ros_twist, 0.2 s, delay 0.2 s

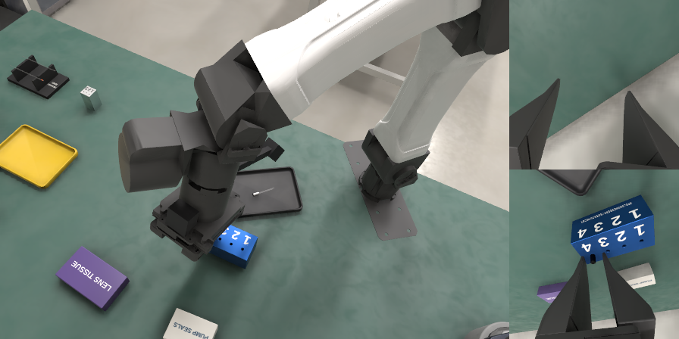R 361 -241 903, 22 21 -95, -70 71 -1, 20. L 387 218 967, -5 -4 -100, -1 100 -4, 75. Camera 382 -18 1409, -17 -52 -84, -98 19 8

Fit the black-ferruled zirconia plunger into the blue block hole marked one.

right_twist: {linear: {x: 0.002, y: -0.001, z: 0.000}, angular: {x: 0.00, y: 0.00, z: 0.00}}
right_gripper: {position: 0.000}
left_twist: {linear: {x: 0.000, y: 0.000, z: 0.000}, angular: {x: 0.00, y: 0.00, z: 0.00}}
left_gripper: {position: 0.075}
